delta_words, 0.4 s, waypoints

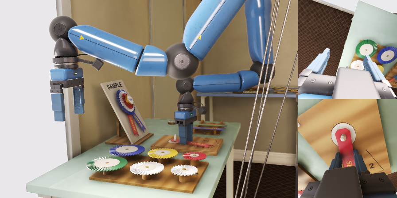R 140 341 1199, 0 100 0, 61 0 80, 36. L -222 147 821, 0 100 0, 27 0 96, 94. Base. Camera 375, 0 14 99, 100 4 0

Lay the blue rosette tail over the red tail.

R up 5 tipaway 0 open 10 L right 0 B500500500
